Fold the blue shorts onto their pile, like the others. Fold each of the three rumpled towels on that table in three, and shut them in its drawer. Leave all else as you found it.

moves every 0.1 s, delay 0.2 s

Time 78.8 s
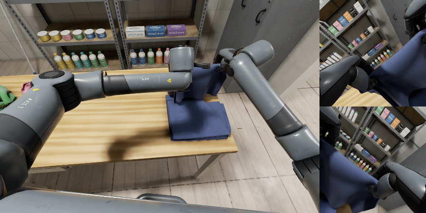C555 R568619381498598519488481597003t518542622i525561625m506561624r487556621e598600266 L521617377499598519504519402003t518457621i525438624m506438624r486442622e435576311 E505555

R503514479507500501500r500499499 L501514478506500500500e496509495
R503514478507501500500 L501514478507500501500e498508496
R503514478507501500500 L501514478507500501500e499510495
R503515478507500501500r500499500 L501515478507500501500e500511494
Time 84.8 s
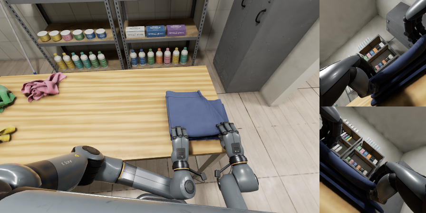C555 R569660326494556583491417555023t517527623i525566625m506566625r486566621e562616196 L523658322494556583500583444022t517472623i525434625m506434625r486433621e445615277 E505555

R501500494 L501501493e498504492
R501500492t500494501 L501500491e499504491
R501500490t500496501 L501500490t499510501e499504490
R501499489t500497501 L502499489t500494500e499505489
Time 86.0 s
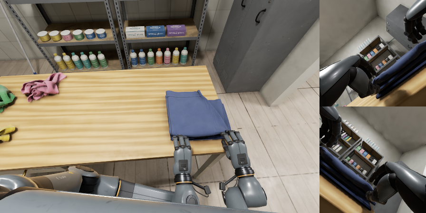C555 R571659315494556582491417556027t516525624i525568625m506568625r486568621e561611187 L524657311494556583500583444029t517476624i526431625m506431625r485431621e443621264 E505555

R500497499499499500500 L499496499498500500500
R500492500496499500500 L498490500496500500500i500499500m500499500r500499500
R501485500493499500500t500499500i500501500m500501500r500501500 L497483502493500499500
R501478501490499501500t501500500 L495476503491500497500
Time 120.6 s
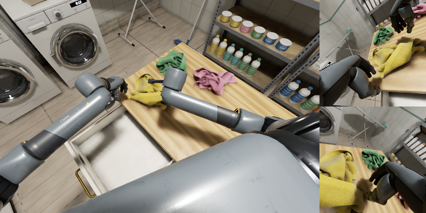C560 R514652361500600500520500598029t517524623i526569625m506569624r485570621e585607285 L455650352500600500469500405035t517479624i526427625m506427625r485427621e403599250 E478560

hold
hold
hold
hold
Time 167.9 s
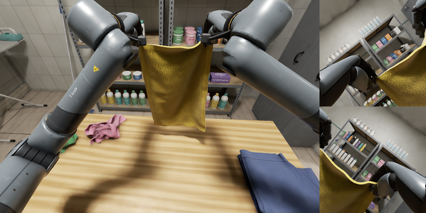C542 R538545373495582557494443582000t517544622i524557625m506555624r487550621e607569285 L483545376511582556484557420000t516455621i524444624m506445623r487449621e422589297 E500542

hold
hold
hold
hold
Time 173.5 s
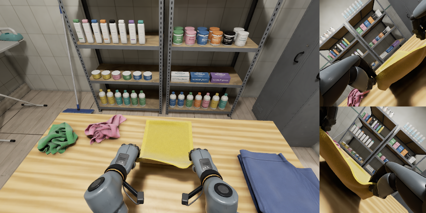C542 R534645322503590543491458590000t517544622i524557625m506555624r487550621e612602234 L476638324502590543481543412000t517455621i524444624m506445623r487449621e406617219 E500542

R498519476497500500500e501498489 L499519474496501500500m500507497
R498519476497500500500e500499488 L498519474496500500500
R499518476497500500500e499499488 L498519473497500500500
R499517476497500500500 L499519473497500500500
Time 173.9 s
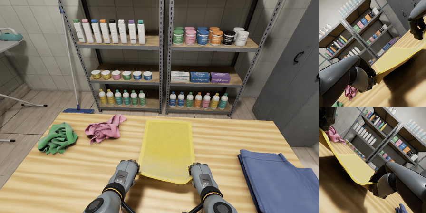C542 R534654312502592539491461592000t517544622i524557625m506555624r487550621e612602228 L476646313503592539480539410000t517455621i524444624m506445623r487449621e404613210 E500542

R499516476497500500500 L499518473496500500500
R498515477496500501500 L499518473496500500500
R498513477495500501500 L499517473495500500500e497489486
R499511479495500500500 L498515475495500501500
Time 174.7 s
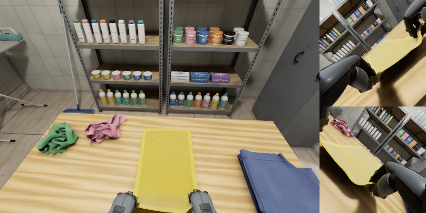C542 R532666292502596528492472596000t517544622i524557625m506555624r487550621e612601218 L474661290501596528480528406000t517455621i524444624m506445623r487449621e403604194 E500542

hold
hold
hold
E499505
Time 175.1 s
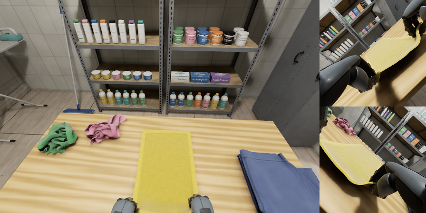C542 R532667289502597526492475596000t517544622i524557625m506555624r487550621e612601217 L474663287501597526480525405000t517455621i524444624m506445623r487449621e403603193 E500542

E496524
E491548
E489562
E490556
hold
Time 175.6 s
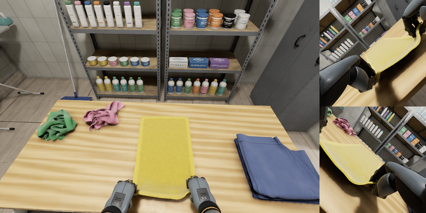C549 R531665291501597526490475596000t517544622i524557625m506555624r487550621e612598221 L473661288501597525482525405000t517455621i524444624m506445623r487449621e404600192 E499549

hold
hold
hold
hold
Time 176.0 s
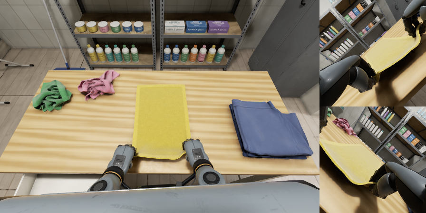C558 R529662293500597526487475596000t517544622i524557625m506555624r487550621e612595226 L471658289500597525485525404000t517455621i524444624m506445623r487449621e405597191 E497558

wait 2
R500497502499500500500 L500496503499500500500
R500494505498500500500 L500492506498500500500
R501490509497500500500e504497509 L500488510497500500500
R501487512495500500500 L500485513496500500500
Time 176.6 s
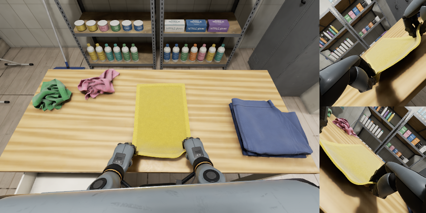C558 R529661294500597525487475596000t517544622i524557625m506555624r487550621e612595226 L471656290500597525485524404000t517455621i524444624m506445623r487449621e405597192 E497558

R501486515494500500500 L500483517494500500500
R501486517494500500500 L500482520493500500500
R501486518493500500500 L501483522493500500500
R500487519493500500500 L501485523493500500500
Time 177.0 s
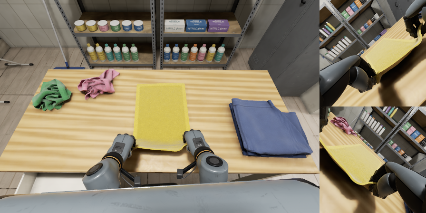C558 R530655299500598518487483598000t517544622i524557625m506555624r487550621e613594231 L471650295501599517485517403000t517455621i524444624m506445623r487449621e404601198 E497558

R500489520493500500500 L500486524493499501500
R500490521493500500500e500500523 L499487526493499501500
R500491521493500500500e500499525 L500489527493500500500
R500492521493500500500 L500490528493500500500
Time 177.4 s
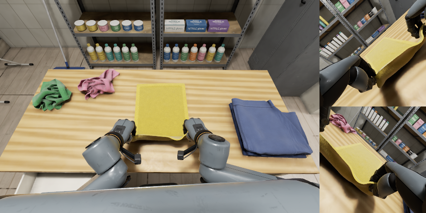C558 R530650307500600507487493599000t517544622i524557625m506555624r487550621e614595238 L472644305500600506485506401000t517455621i524444624m506445623r487449621e405608211 E497558

R500493521493500500500 L499492528493500500500
R500495521493500500500 L499495527494500500500
R500499521493500500500 L500500526494500500500e506504534
R500502521494500500500 L500503526494500500500
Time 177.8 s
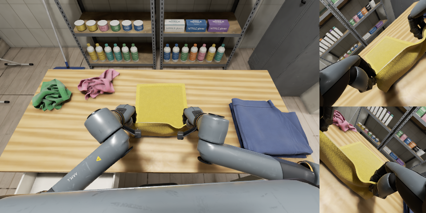C558 R530647315500600497487503599000t517544622i524557625m506555624r487550621e613594248 L472640315500600497485497401000t517455621i524444624m506445623r487449621e409614227 E497558

R500506521494500500500 L499507526494499500500
R500509520494500500500 L500511525494500500500
R500511520494500500500 L500513525494500500500
R500513520494500500500 L500515524494500500500
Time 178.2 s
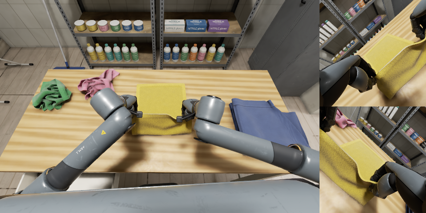C558 R530649325500599486487514598000t517544622i524557625m506555624r487550621e610595257 L472642327500599486485486402000t517455621i524444624m506445624r487449621e412616241 E497558

R500513519494500500500 L500516523494500500500
R500513518494500500500 L500517522494500500500
R500514517495500500500 L499518521495500500500
R500515516495500500500 L500519519495500500500
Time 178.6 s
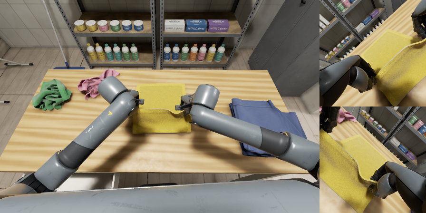C558 R530654332500597478487522597000t517544622i524557625m506555624r487550621e606597264 L472647336500597478485478404000t517455621i524444624m506445624r487449621e416615251 E497558

R500516514495500500500 L500520518495499500500
R500515514495500500500 L499520517496499500500
R501514513497500500500 L500519514497500500500
R500511510498500500500e494500508 L500517511
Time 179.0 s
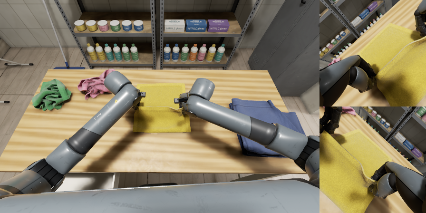C558 R530661340500595468487531594000t517544622i524557625m506555624r487550621e601598270 L472657346500595468485469406000t517455621i524444624m506445624r487449621e420614260 E497558

R500508507e497499506 L500513508
R500505504 L500508505500500500500
R500502502 L500504502
hold
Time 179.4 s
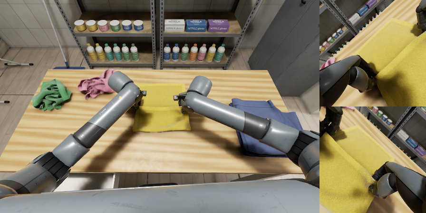C558 R530666344500594466487534593000t517544622i524557625m506555624r487550621e598598274 L472663350500594466485466407000t517455621i524444624m506445624r487449621e423613264 E497558

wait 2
Rt503521490i499484493r500501500 Lt503482492i499515494m500506498
Rt502510496i499491496m500497498r500504500 L500500500t502493497i499509497m500502499r500497500
Rt501497501i500498499m500501500r499507500 Lt501505502i500501500m500498501r499494500
R500500500t500492502i500501500m500503501r499507500 L500500501t500509503i500498500m500497501r499493500
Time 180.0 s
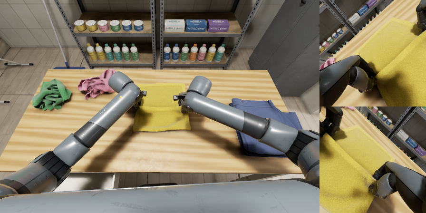C558 R530666344500594466487534593000t517544622i524557625m506555624r487550621e598598275 L472664351500594466485466407000t517455621i524444624m506445624r487449621e423613265 E497558

Rt500491502 Lt500510503m500497501
Rt500492502m500502500 L500500500t500508502r500498500
Rt500494501i500503500m500503500r500504500 Lt500506501i500497500m500497500r500497500
R500500501t500498500 L500500501t500503500
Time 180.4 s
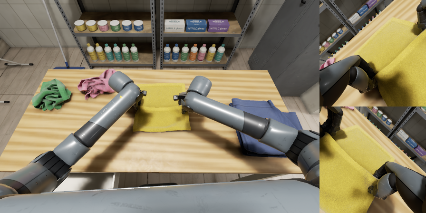C558 R530666344500594466487534593002t517539623i524557625m506557625r487556621e598598275 L472664351500594466485466407002t517461623i524443625m506443625r487443621e423613265 E497558

R500500502t500497499i500505500m500504500r500505500 L500500502t500503500i500496500m500496500r500495500
R500500502m500503500 L500500502i500497500
R500500503t500496500i500504500m500504500r500504500 L499500503t500503500i500496500m500496500r500496500
R500500503i500503500m500503500r500503500 L499500503t500503500i500497500m500497500r500497500
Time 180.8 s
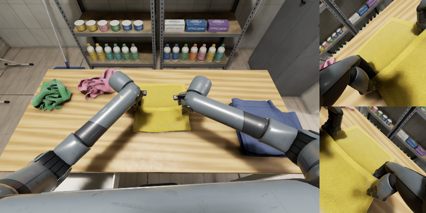C558 R530666345500594466487534593011t517533624i525560625m506560625r486560621e597598275 L472664351500594466485466407011t516467624i525440625m506440625r486440621e424613266 E497558

R500499504t500497500m500503500 L500500504i500497500m500497500
R500499506501500500500 L500499505501500500500
R500499508502500500500i500501500r500501500 L500499506502500500500t500501500r500499500
R500498511 L500499507
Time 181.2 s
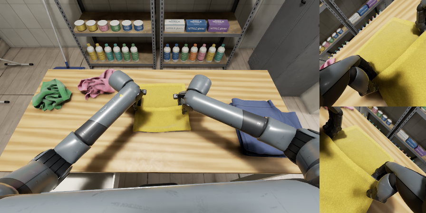C558 R530666346500594466487534593019t517529624i525565625m506565625r486565621e597598276 L472664353500594466485466407019t516471624i525436625m506435625r486435621e424613267 E497558

R500498513502500501500i500501500r500501500 L500499508501500500500t500501500i500499500r500499500
R500498514 L500498510502500500500
R500499511501500500500 L500498508
R500499506
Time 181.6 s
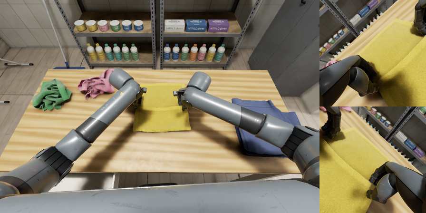C558 R530665351499595468487531594021t517528623i525565625m506566625r486566621e595598278 L472664356500595468485468406021t516472624i525434625m506435625r486434621e425612268 E497558

hold
L501500500
hold
L500500500
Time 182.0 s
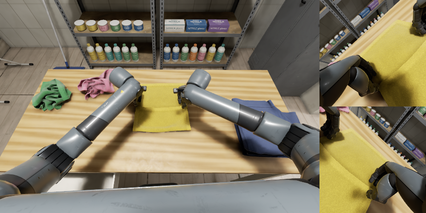C558 R530665354499595469487531594021t517528623i525566625m506566625r486566621e594598279 L472663358500595469485469406021t516472624i525434625m506435625r486434621e425612269 E497558

R500497502501501500500t500499500i500501500m500501500r500501500 L500498502501500500500t501501500m500499500r500499500
R500493505503501499500 L500494504503499500500
R501489509506501499500t500497500i500503500m500503500r500503500 L501490508506499501500t500503500i500498500m500497500r500497500
R501486514508501499500i500502500r500502500 L501487512508499501500r500498500
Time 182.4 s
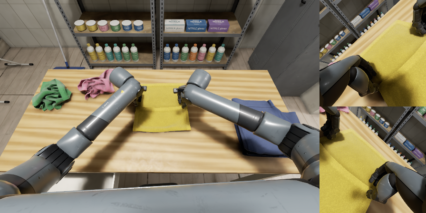C558 R530665354499595470487530595021t517528623i525566625m506566625r486566621e594598279 L472663358500595470485470406022t516472624i525434625m506434625r486434621e425612270 E497558

R501486519510502499500t500496500i500503500m500504500r500503500 L501487517510498501500t500504500i500496500m500496500r500497500
R501490524511503499500 L501491521511498501500
R501495528510503499500t500497500i500503500m500503500r500503500 L502496524510498501500t500503500i500497500m500497500r500497500
R501499531508502499500 L502499526508497500500
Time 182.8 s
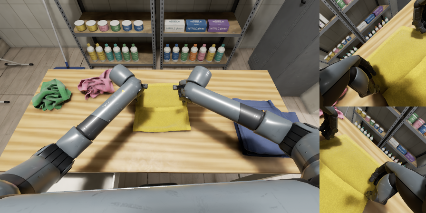C558 R531659361500598481490519598027t516525623i525569625m506569625r485569621e594597280 L472658364499598481488481403027t517475624i525432625m506431625r485431621e425611270 E497558

R500501533507502500500t500497500i500503500m500502500r500503500 L502500526507497499500t500502500i500498500m500498500r500497500
R500502532507503501500e487499512 L502501525507498499500
R500503527506503501500i500501500 L501504521506498500500r500499500
R500507520504501500500 L501507517504498500500
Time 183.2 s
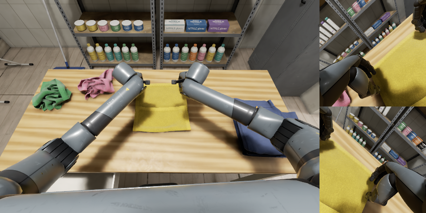C558 R531658375501600493493507600033t516522623i526572625m506572625r485572621e589598284 L473657376500600493491493401033t517478624i526429625m506428625r485428621e428610274 E497558

R501510514503500500500 L501510512503499500500
R500512509 L500511508
R500509505 L500509504
L501504501
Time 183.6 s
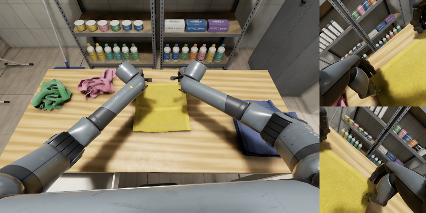C558 R531661384500600500496500600036t516521623i526573625m506573625r485573621e584598287 L474660384500600500494500400035t517479624i526428625m506427625r485427621e432608278 E497558

R500501500
hold
hold
R501504500i500501500m500501500 L499504501t500501500i500499500m500499500r500499500
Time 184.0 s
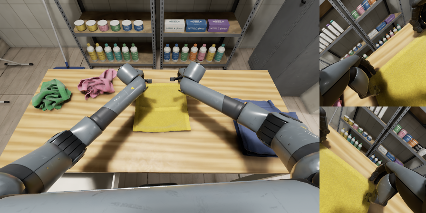C558 R531664386500600500496500600036t516521623i526573625m506573625r485573621e583598288 L474662385500600500494500400035t517479624i526428625m506427625r485427621e433608278 E497558

R501509500t500499500r500501500 L499509501t500502500
R500511500499501500500 L500511501i500498500
R499509501 L500509501499501500500i500499500
R499505501 L500505501
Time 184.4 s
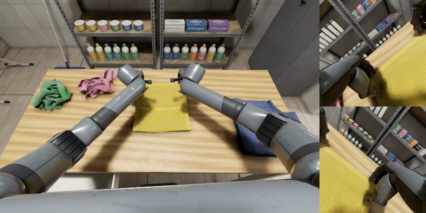C558 R532666386500600500496500600036t516521623i526573625m506573625r485573621e582599288 L474664385500600500494500400036t517479624i526427625m506427625r485426621e434608279 E497558

L500502500m500499500
Rm500501500
Lt500500499
Lm500498500
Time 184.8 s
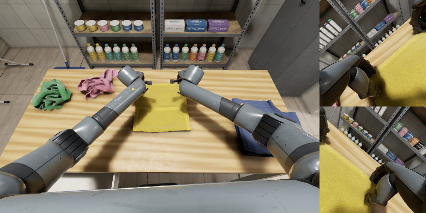C558 R531668386500600500497500600037t516520623i526574625m506573625r485574621e580600288 L474666386500600500493500400037t517481624i526426625m506427625r485426621e435608280 E497558

Li500499500
R500501500
R500502500 L500503499
R500503500
R500504500 L500504500
Rt501499501 Lt500500501
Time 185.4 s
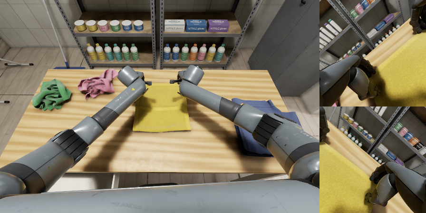C558 R531669386500600500497500600037t516520623i526574625m506574625r485574621e580600288 L474666386500600500493500400038t517480623i526426625m506426624r485426621e435608279 E497558

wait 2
R500504500t501499500
Rt501503500i500499500m500499500r500495500 L500505499t500497499i500501500m500499500r500504500
R500504499t501507499i500496500m500498500r501494500 Lt501491499i500504500m500502500r500506500
R500504498t501514497i499492499m500496499 L500504498t501483496i499509498m500504499
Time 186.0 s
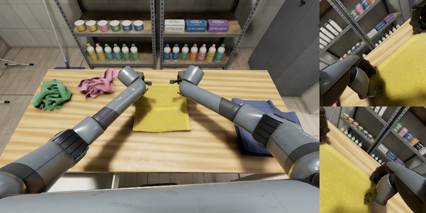C558 R531669387500600500497500600037t516520624i526574625m506574625r485574621e580600289 L474666386500600500493500400038t517480624i526426625m506426624r485426621e435608280 E497558

Rt502522494i499488497m500493498r500497500 Lt502475493i499514497m500507498
R501504498t503526492i499485496m500491498r500497500 L499504498t503474491i499515496m500509498r500502500
Ri499488497r500497500 L499504498t502482494i499512498m500508499r500503500
R501502498t501513495i499491498m500494499r500496500 L499503497i499509498m500507499r500504500
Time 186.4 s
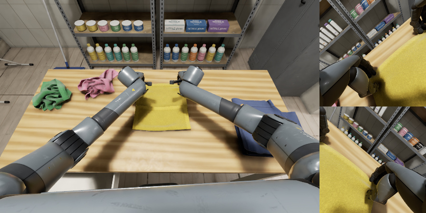C558 R531669386500600500497500600021t517532621i525567624m506570624r486568621e580600288 L474667385500600500493500400018t517466621i525434623m506430623r486432621e435608279 E497558

R501503498t501509497i499491498m500495499r500496500 L499504497t501490497m500508499r500504500
R500503498t501510496i499489497m500494499r500496500 L499504497t501487495i499510497m500509498r500504500
R500504498r500496500 L499504497i499511497m500509498r500504500
R501504497t501512495i499487496m500494499r500497500 L499504497t501486494i499512496m500507498r500504500
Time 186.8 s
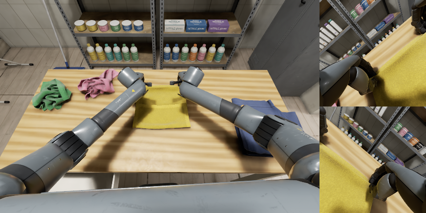C558 R531669385500600500496500600002t519544618i525562623m506563622r486564621e581600287 L474667385500600500493500400005t519457619i525439623m506433623r486435621e434608279 E497558

R501504497t501513495r500497500 L499505497i499513496
R501504497i499486496m500494499 L499505497499499500500t501485494i499513496m500507499r500502500
R501505497t501515494i499485495m500494498r500497500 L499505497i499514495m500507498r500502500
Rm500493498 L499505497t501485493m500508498
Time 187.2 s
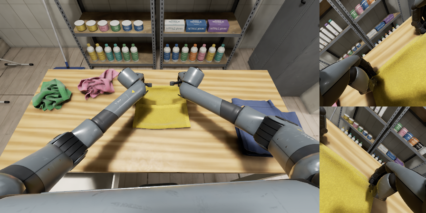C558 R531669385500600500496500600000t519545619i525561624m506561623r486560621e581601287 L474667384500600501493501400002t519456619i525438623m506437623r486440621e434609278 E497558

R501505497t501516493i499484494m500493498r500498500 L498505497t501484493i499515495r500502500
Rr500498500 L498505497
Rm500492497
Rt501516492i499483494 Lt501483492i499516494m500509497r500501500
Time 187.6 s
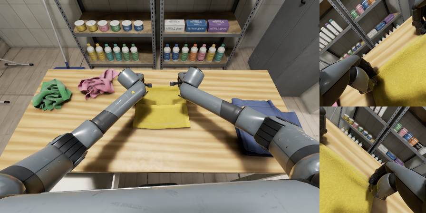C558 R531669384500600500496500600000t519545620i525561624m506561624r487557621e582601286 L474667383500600501493501400001t519456620i525438624m506438624r486442621e434609277 E497558

hold
Lr500501500
Rt501517492
Rr500499500
Rm500492497
Lt501482492
R501504499 L499504499
R501500498500500499500 L499501498500500500500
R501495497501499499500 L499496497501500500500
